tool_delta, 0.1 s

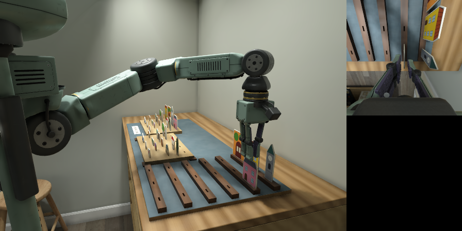R 221 242 572, 0 100 0, 97 0 26, 16. Base. Camera 369, 0 23 97, 100 1 0

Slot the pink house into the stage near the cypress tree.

R500500511 B500500500
